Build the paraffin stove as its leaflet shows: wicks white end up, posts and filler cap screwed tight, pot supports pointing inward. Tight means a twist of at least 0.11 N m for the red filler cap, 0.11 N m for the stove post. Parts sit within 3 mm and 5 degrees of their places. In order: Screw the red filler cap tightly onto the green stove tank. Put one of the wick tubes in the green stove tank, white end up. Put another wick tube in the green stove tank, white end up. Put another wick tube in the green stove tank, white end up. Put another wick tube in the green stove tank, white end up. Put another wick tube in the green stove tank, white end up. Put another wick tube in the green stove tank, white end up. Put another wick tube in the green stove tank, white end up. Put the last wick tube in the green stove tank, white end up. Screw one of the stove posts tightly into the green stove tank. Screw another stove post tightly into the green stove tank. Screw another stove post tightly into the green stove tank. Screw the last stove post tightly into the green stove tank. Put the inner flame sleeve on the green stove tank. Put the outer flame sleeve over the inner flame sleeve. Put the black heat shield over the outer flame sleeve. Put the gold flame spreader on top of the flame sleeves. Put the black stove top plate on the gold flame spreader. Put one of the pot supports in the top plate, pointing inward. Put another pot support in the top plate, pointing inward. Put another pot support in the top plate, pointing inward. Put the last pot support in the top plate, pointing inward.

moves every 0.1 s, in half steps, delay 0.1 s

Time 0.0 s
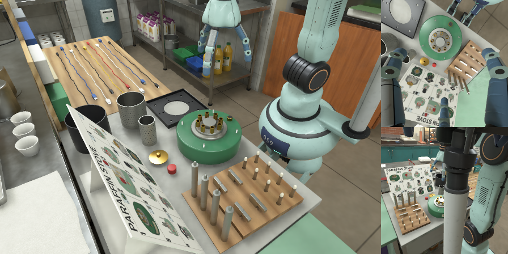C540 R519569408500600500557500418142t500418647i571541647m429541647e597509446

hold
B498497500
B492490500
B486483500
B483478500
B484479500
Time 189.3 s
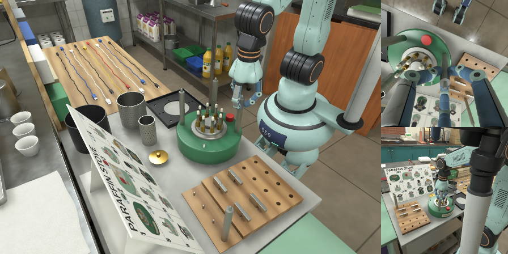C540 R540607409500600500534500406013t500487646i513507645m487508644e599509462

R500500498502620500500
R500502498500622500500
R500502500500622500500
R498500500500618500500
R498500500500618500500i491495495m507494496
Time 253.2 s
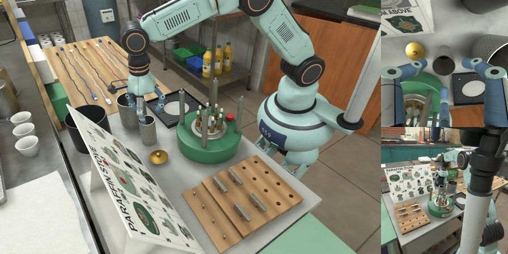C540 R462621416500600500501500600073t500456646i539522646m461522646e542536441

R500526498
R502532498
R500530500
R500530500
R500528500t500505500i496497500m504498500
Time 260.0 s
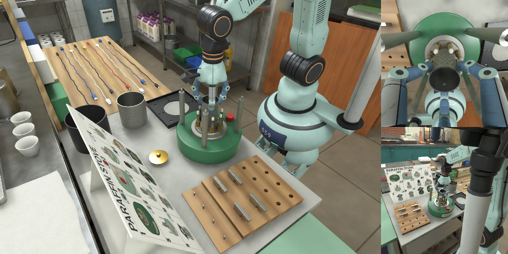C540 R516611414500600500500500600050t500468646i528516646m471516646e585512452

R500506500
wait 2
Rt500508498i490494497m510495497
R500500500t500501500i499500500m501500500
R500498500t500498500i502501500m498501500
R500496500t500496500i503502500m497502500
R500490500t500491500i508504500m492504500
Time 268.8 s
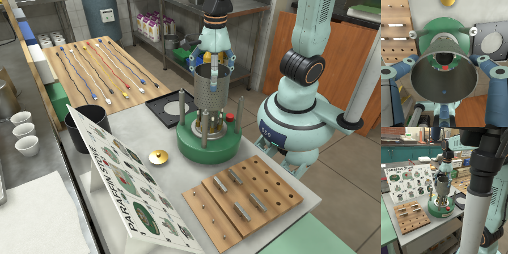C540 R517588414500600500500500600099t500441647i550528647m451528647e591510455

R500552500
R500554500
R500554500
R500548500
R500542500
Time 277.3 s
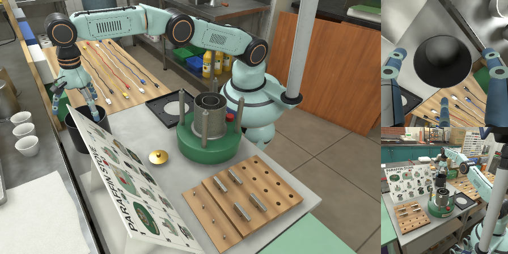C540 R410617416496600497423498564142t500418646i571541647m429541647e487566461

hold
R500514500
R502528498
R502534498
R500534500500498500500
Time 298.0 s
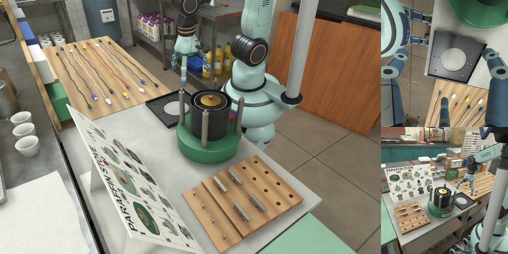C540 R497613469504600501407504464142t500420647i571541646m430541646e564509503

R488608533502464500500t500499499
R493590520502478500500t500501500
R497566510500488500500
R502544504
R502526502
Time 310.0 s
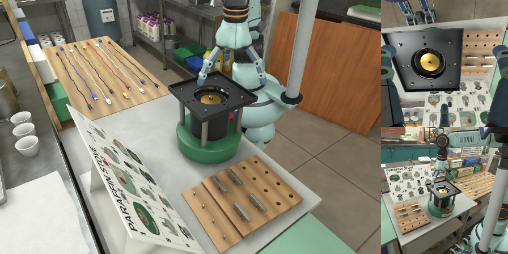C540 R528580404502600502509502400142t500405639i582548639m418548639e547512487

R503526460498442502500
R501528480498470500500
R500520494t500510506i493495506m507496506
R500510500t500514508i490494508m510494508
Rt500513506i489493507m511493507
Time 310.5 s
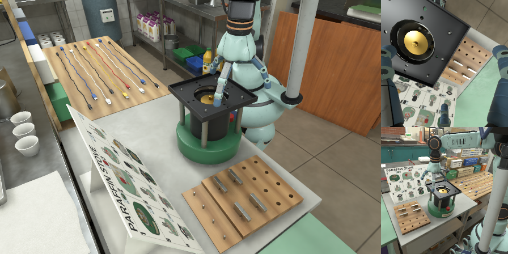C540 R529584395501600501551500414142t500407640i581547640m419547640e546514479

Rt500509503i487493504m513492504
Ri487493501m513493501
Rt500503500i490494500m511494500
Rt500503500i491495500m509495500
Rt500506500i490494500m510494500
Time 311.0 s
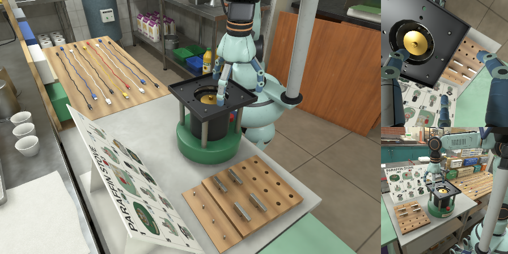C540 R529585395501600500550500413128t500423647i560535647m440535647e546514480

Rt500510500i490494500m510494500
Rt500510500i490494500m510494500
Rt500510500i490494500m510494500
Rt500509500i490494500m510494500
Rt500509500i490494500m510494500
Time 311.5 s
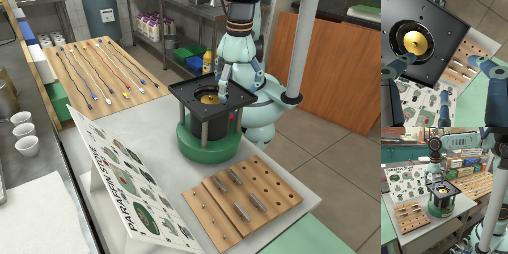C540 R529585395501600500550500413099t500436647i547527647m453527647e546514480

Rt500509500i490494500m510494500
Rt500510500i490494500m510494500
Rt500510500i489494500m511494500
Rt500510500i489494500m511494500
Rt500512500i489494500m511494500
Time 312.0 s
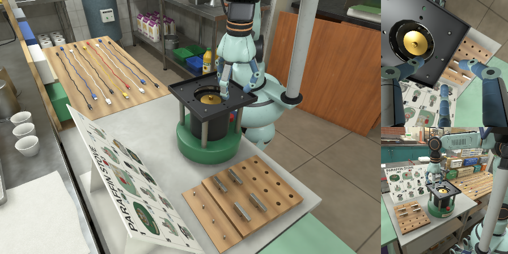C540 R529585395501600500550500413066t500451647i532518647m468518647e546514480

Rt500513500i490494500m510494500
Rt500513500i495497500m505497500
Rt500514499i496498499m504498499
Rt500508499i498499499m502499499
Rt500508497i488493495m512493495
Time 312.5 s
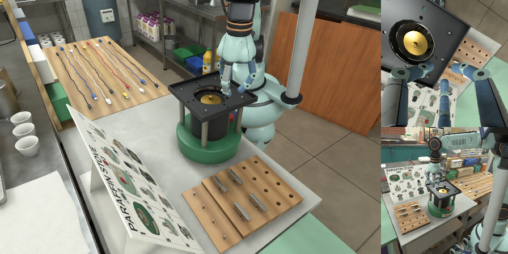C540 R529585395501600500550500413034t500471647i520512647m480512647e546514480

Rt500505500i499499500m501499500
Rt500509497i490494495m509494495
Rt500498501i505503502m495503502
Rt500499501
hold
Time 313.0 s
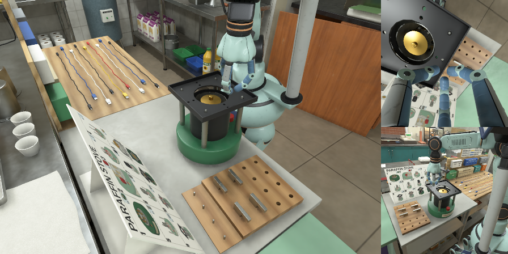C540 R529585395501600500550500413019t500479645i514508644m486508644e546514480

R500500494
R502500472
R504502448
R506512420
R506532410
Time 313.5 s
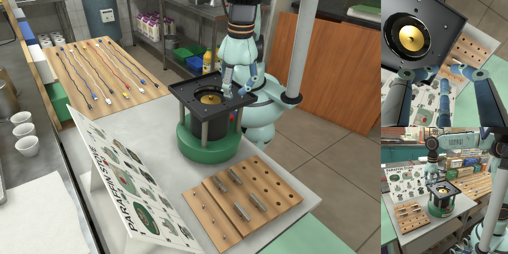C540 R529585388501600501550500413026t500479646i518511646m482511646e545517470

R507572422
R504604444
R502622466
R501628482
R500630494
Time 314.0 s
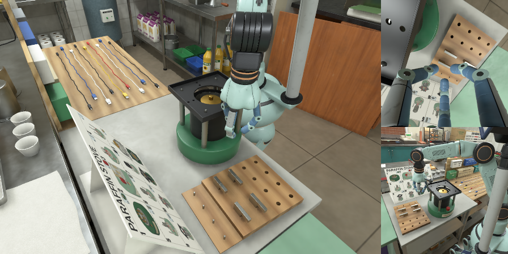C540 R531609371501600501550501413026t500479646i518511646m482511646e543527453

R500616498
R502594500
R502564502
R500540502
R498524502
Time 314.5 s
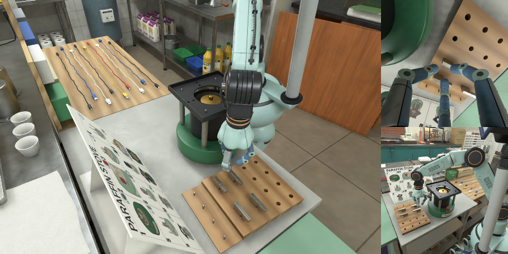C540 R531634371501600501550500413026t500479646i518511646m482511646e541532446

R500512500
hold
hold
R502510502
R504520502500500502500t500504500i496498500m503498500
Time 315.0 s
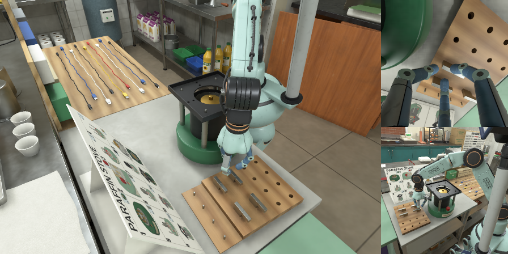C540 R531637370501600500550500413026t500479646i518511646m482511646e541533446

R504524500t500503499i496498498m504498498
R502524498t500503500i497498500m503498500
R500516500t500504499i495497498m505497498
R500504500t500501501i500500501m500500501
Rt500504499i495497498m505497498
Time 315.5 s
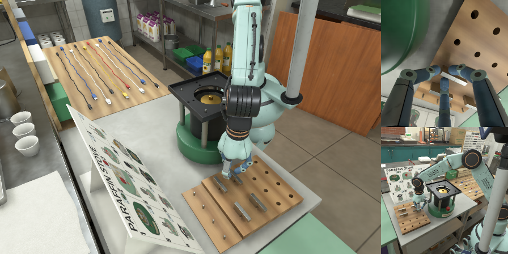C540 R532642371500600500550500413017t500483646i514508646m486508646e541534444

Rt500503501i499499502m501499502
Rt500504500i498499501m502499501
Rt500499501i502501501m498501501
Rt500504497i494497496m506497496
Rt500509495i487493492m513493492
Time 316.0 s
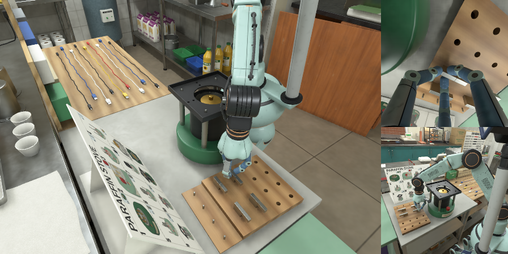C540 R532642371500600500550500413012t500487646i513507647m487507647e541534444

Rt500515493i481489489m519489489
Rt500512494i483491490m517491490
Rt500510495
Ri483493490m517493490
hold
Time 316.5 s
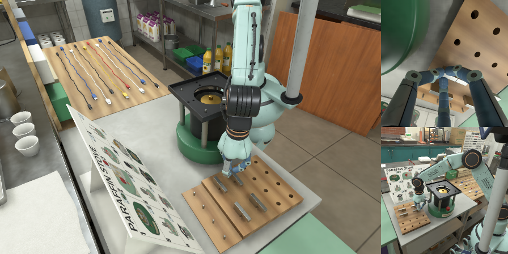C540 R532642371500600500550500413004t500491644i510504645m490504645e541534444

Rm517494490
hold
R500496500i482494490m518494490
R500488500
R500480500
R500470500500502500500
R500452500500518500500
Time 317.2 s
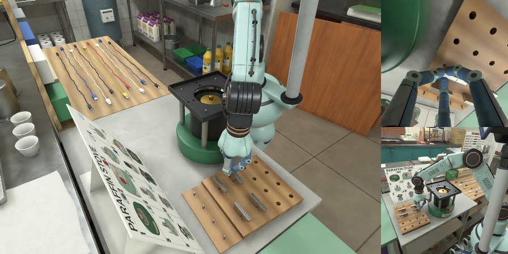C540 R532639371500600500550500413004t500492644i510504645m490505645e541533445

R500434498500538500500
R500424500502564502500t500508496i481494489m519494489
R500422500502584502500
R500424500502594502500
R500432504502596502500
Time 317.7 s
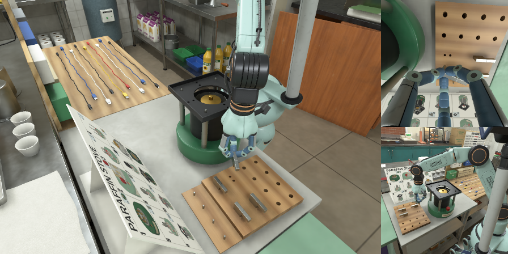C540 R532620371499600501498501400004t500492644i510505645m490505645e543528451

R500438504502594504500
R500438504502594504500
R500440506500594504500t500507496i480495489m519495489
R497442510500594504500
R497442512500596504500
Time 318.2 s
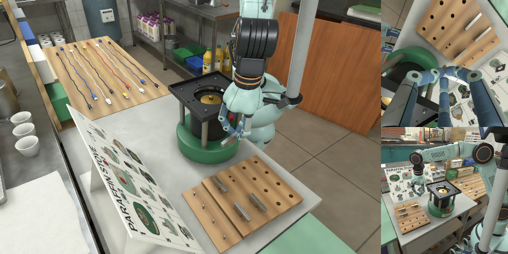C540 R531603372498600502421500438004t500492644i510505645m490505645e544525455

R499444514500594506500i480495488m520494488
R497444520500594506500
R496446528500594506500
R493452538500594506500
R493462550498594506500t500506497m520495489
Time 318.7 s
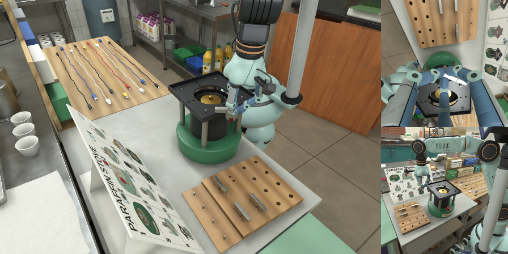C540 R531588378496600504403495522004t500492644i510505645m490505645e545522460

R490476561498592506500
R489492571500590506500
R492516558500566506500i479495488m520495488
R495532538500540504500
R499534518500518502500
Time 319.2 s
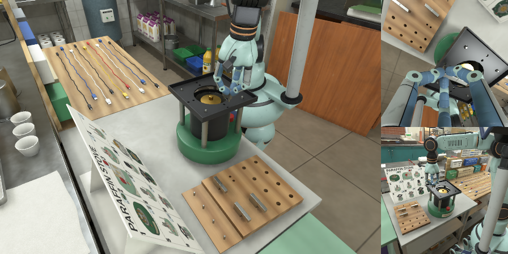C540 R528587394495600505445493583004t500492644i510505645m490505645e546515476

R500524506500506500500t500505497i480495488
R500512502
hold
hold
Ri479496488
R500500498502498500500
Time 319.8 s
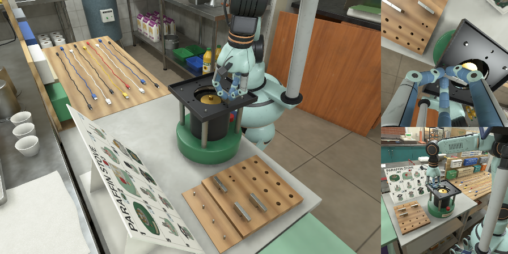C540 R528591395495600505447493585004t500492644i510505645m490505645e545515476

R504502498506496502500
R506502496510494503500t500504498m520496489
R504504496508494503500i480496488
R502508498504498500500
R500510502m521496488
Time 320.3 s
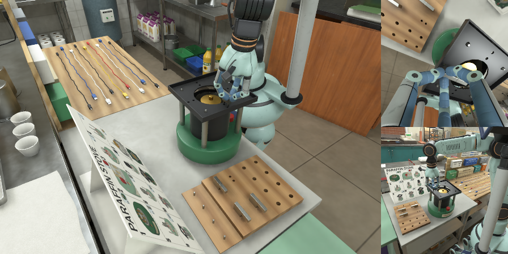C540 R529591395493599510444487582005t500492644i510505645m490505645e546516473

R500510502
R500510500
R500508500i479496488
R500508500
R500508500
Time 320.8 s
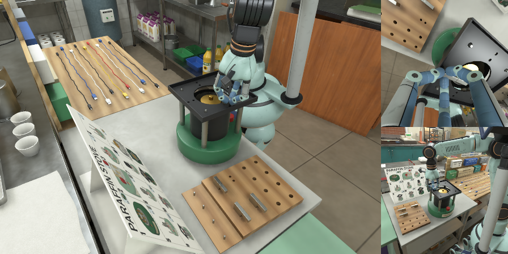C540 R529594395493599511444487582005t500492644i510505645m490505645e545516472

Rt500503498
hold
hold
Rt500502500i489497495m511497495
R500498500t500501500i499500500m501500500
Rt500498500i502501500m498501500
